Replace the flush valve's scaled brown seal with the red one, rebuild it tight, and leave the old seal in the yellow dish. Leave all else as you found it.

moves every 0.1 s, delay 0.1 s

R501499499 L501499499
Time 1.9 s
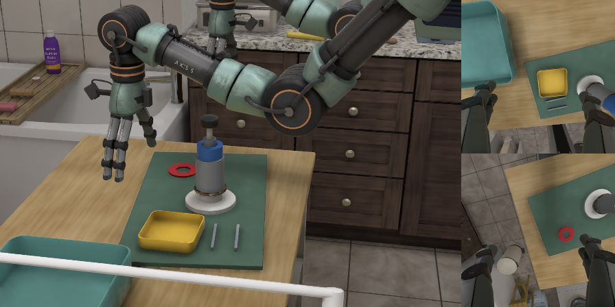C525 R496632650500600500463500407126t500425646i512574647m488574647e567598623 L454637544500600500537500593126t500575645i512426647m488426647e526600515

B499498502
B498491508
R502499500 L502499500 B496482516
B494473524
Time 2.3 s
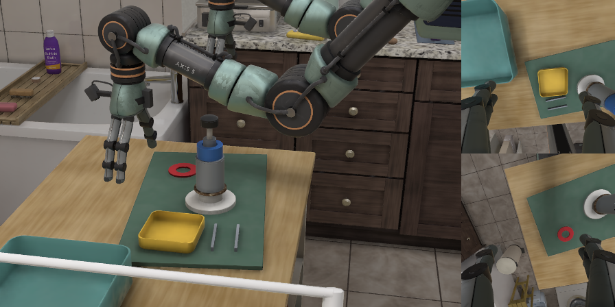C525 R495632650500600500464500407126t500425646i512574647m488574647e567598623 L455637543500600500536500593126t500575645i512426647m488426647e527600515

B492465531
B491457538
B489449544
B488443550
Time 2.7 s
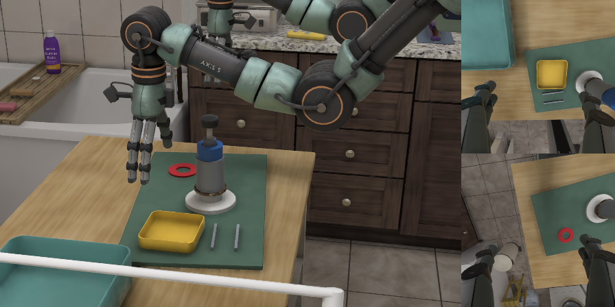C525 R495632652500600500473500404126t500425646i512574647m488574647e568598631 L465637542500600500527500596126t500575645i512426647m488426647e538600520

B488439554
B488436558
B487431562
B487431562
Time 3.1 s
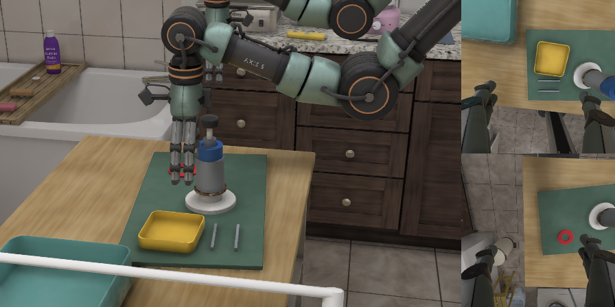C525 R493632655500600500490500401126t500425646i512574647m488574647e568598646 L482637541500600500510500599126t500575645i512426647m488426647e556600532

B487430562
B486429563
B487433559
B487435558
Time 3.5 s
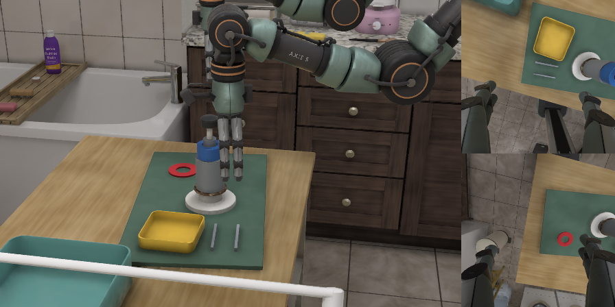C525 R490632658500600500508500400126t500425646i512574647m488574647e566598663 L499637545500600500492500600126t500575645i512426647m488426647e574600548

B488440554
B489445549
B490451544
B491459537
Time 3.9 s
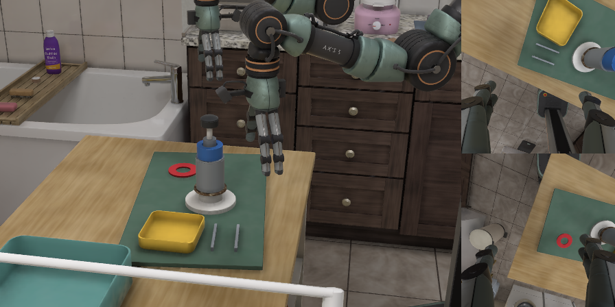C525 R487632660500600500523500403126t500425646i512574647m488574647e561598677 L514637549500600500477500597126t500575645i512426647m488426647e588600565

B493466530
B495475523
B496484515
hold
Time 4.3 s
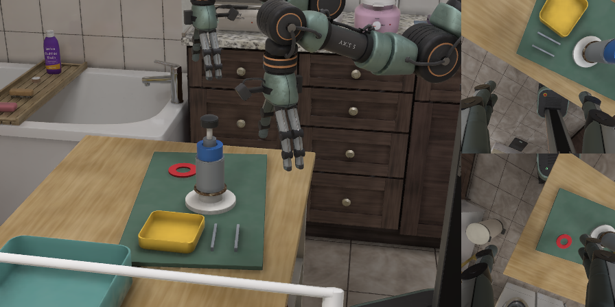C525 R485632661500600500531500405126t500425646i512574647m488574647e557598684 L521637553500600500469500595126t500575645i512426647m488426647e594600575

hold
hold
hold
hold
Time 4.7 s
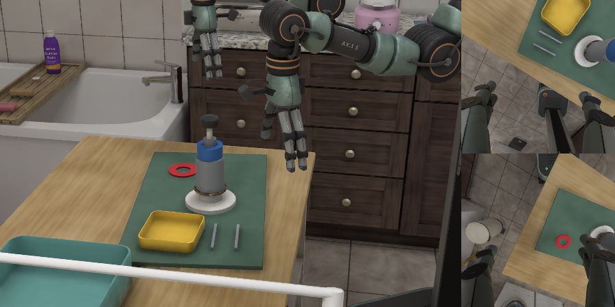C525 R485632660500600500531500405126t500425646i512574647m488574647e557598685 L522637552500600500469500595126t500575645i512426647m488426647e595600576

hold
R502506488493508499500t500503500i500497500m500497500 L497496504500511500500t500497500i500504500m500504500
R503514472486516498500t500512500i500489500m500489500 L493493505501523500500t500488500i500512500m500512500
R505518457480524496500i500488500m500488500 L488490506501535501500t500488500i500512500m500512500
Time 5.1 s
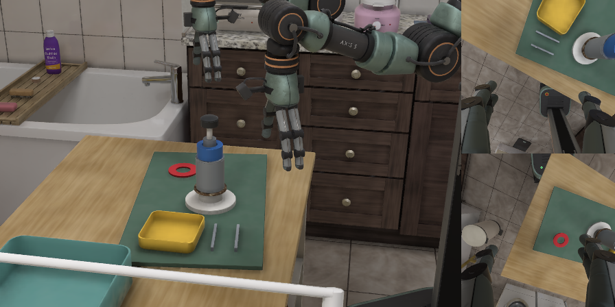C525 R485634657501600494524494403126t500427646i512572647m488572647e557599685 L521636553500600500479500598126t500573646i512428647m488428647e594599577

R506518451476529493500t500510499i500489499m500489499 L485489507501542501500t500490500i500511500m500511500
R508514450475532488500t500507499i500490499m500490499 L485488509501546501500t500493500i500511500m500511500
R509510454475532485500t500506500i500489500m500489500 L486487510501547502500t500494500i500511500m500511500
R509505457476532482500t500506500i500495500m500495500 L486486511501547502500t500494500i500511500m500511500
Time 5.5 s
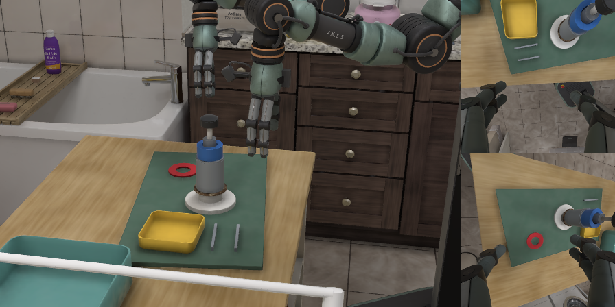C525 R487641636503592460480462410099t500440645i512557646m488557646e560600685 L514632557500600502539498592100t500560646i512444647m488444647e589595578

R508501461477530480500t500506500i500495500m500495500 L486486510501546501500t500494500i500511500m500511500
R507498464478529478500t500502500i500499500m500499500 L486485510500547502500t500493500i500511500m500511500
R506496467479529475500t500505501i500491500m500491500 L486486510500547502500t500492500i500504500m500504500
R504494471480528473500t500501500i500498500m500498500 L487485511500548502500t500491500i500505500m500505500
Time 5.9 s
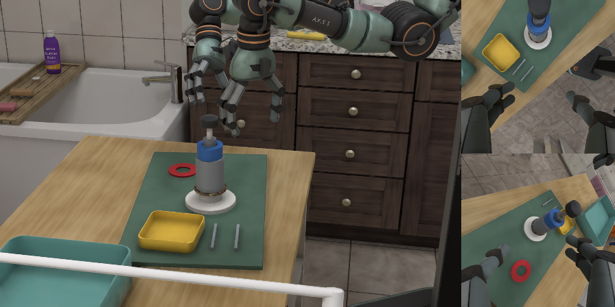C525 R490641618503572431433451445089t500445646i512551646m488551646e563602685 L508627561499600503589499546079t500553646i512456647m488456647e583590579

R502493476482526473500t500504500i500496500m500496500 L488485510500546502500t500491500i500504500m500504500
R501492480482524472500t500502499i500503500m500503500 L488484511501547502500t500495500i500500499m500500499
R501492484484521474500i500502500m500502500 L489485511500547502500t500495499i500507499m500507499
R500494490489515481500 L489484512500548502500t500499500i500502500m500502500
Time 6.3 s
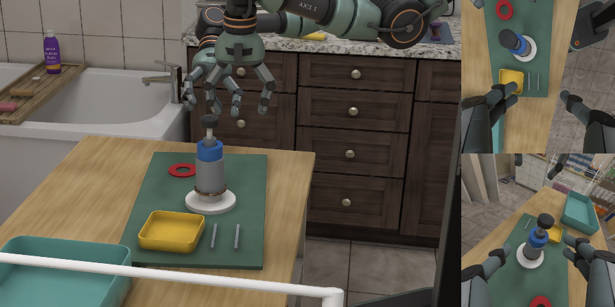C525 R490638608499550414404474486082t500449645i512548647m488548647e565604686 L502621565499600504598502480068t500544646i512459647m488459647e578584581

R500496494493508489500 L489484512500548502500t500493499i500506500m500506500
R500497497496504495500 L490483512500548502500t500498500i500499500m500499500
R501498499499502498500 L491484512499547502500
L491483512499548502500
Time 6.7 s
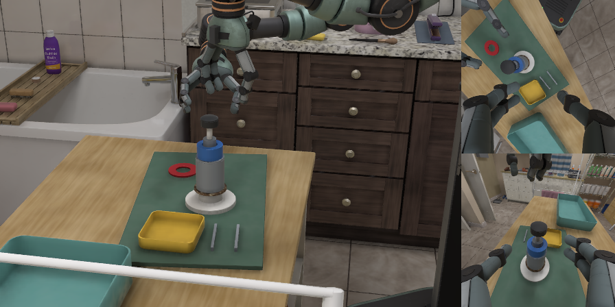C525 R489637605496542410401489499083t500449645i512549647m488549647e567605686 L497615570500600504563504422059t500539645i512463646m488463646e574578583

R502499500500500500500 L491483512499548502500
L492483512499547502500
L493483513500547501500
L493483513499547501500
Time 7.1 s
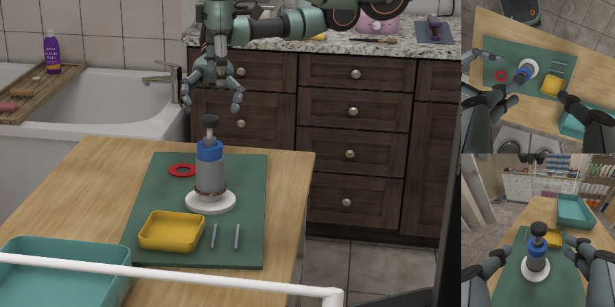C525 R489637605496543410401489500083t500449645i512549647m488549647e567605686 L493608576500600503499503400062t500540646i512461646m488461646e570571585

L493483512499547502500
L494483512499548501500
R501498501 L495483512499547501500
L496482512499547501500
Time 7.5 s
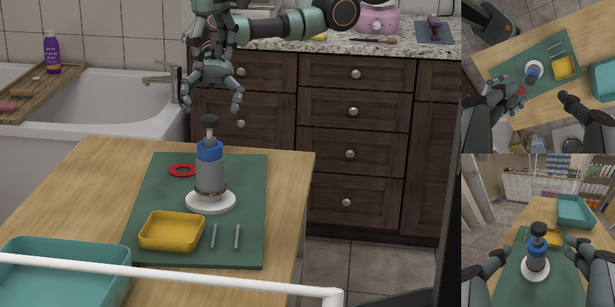C525 R489637605496543410401489500083t500449645i512549647m488549647e567605686 L490601581501600502436502423062t500540646i512461646m488461646e567564588

L497484511499543501500
L498488509499532500500
L500493505499520500500
L501496502499511500500
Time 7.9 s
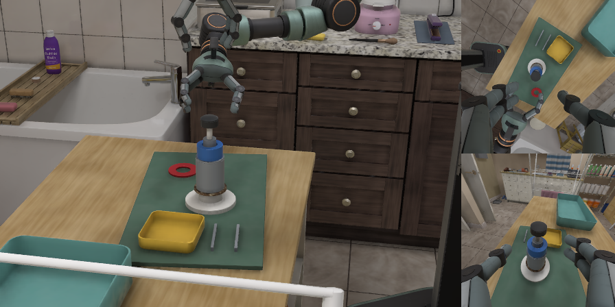C525 R489637605496543410401489500083t500449645i512549647m488549647e567605686 L488596585501600500405501468062t500540646i512461646m488461646e565558590

L502497501500505500500
hold
hold
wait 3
R503498500 L504499500
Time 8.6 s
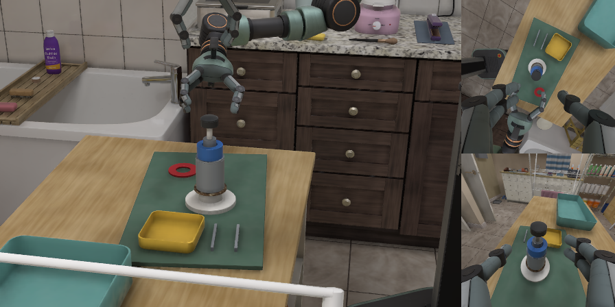C525 R489637605496543410401489500083t500449645i512549647m488549647e567605686 L488595585501600500403501474062t500540646i512461646m488461646e565557590

L504498500
hold
hold
hold
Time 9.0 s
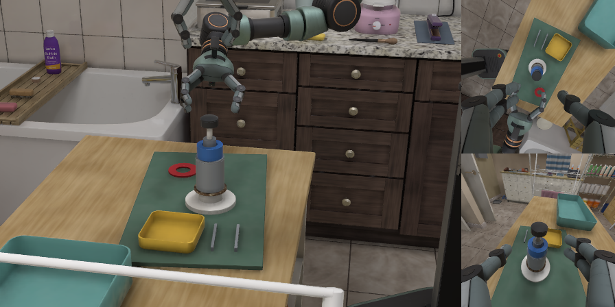C525 R490636605496543410401489500083t500449645i512549647m488549647e567605686 L488595585501600500403501474062t500540646i512461646m488461646e565558591

L502500500
R501503499e497503499 L502504500e500503499
R502510500e497510499 L503510500e500510499
R502517500e497516499 L503517500e500516499
R501522500e497518500 L502522500e500519499
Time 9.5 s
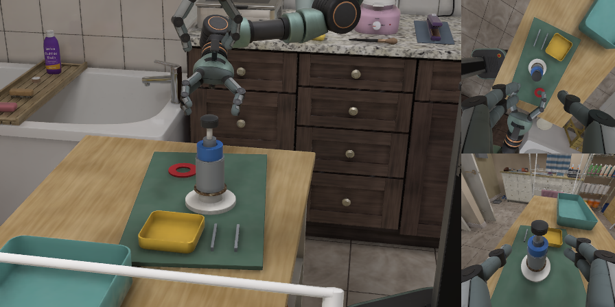C525 R490639605496543410401489500083t500449645i512549647m488549647e567607686 L488597585501600500403501474062t500540646i512461646m488461646e565560591

R501526500e496519499 L501527500e500521499
R501523500e497519500 L501524500e500520499
R501520500e497519500 L502520500e499519499
R501519500e497520500 L503519500e499519499
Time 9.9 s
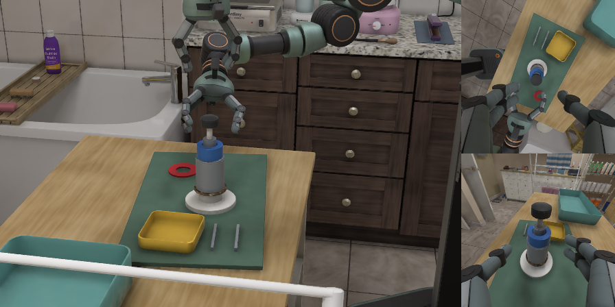C525 R490649605496543410401489500083t500449645i512549647m488549647e567616686 L488608585501600500403501474062t500540646i512461646m488461646e565570591

R502519500e497520500 L503519500e499519499
R502521500e497520500 L502521500e499519499
R501520500e497519500 L502520500e499518499
R501519500e497519500 L502519500e499518499
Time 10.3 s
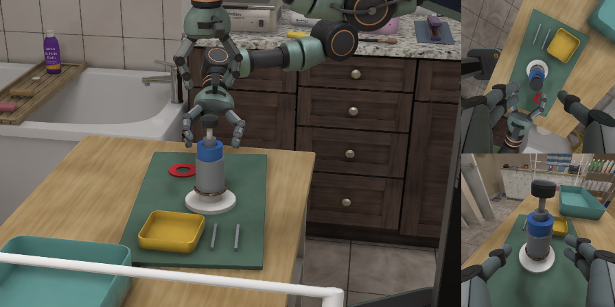C525 R490658605496543410401489500083t500449645i512549647m488549647e567625686 L488617585501600500403501474062t500540646i512461646m488461646e565579591

R501518501e497520500 L502518500e499518499
R501519501e498520500 L502519500e499518499
R502518500e498521500 L502518500e499518499
R502513500e498519499 L502513500e498515499
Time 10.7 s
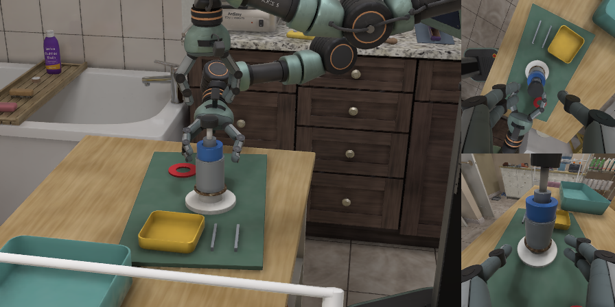C525 R490667605496543410401489500083t500449645i512549647m488549647e567634686 L488625585501600500403501474062t500540646i512461646m488461646e565588591

R501505500e498510499 L501505500
hold
hold
hold
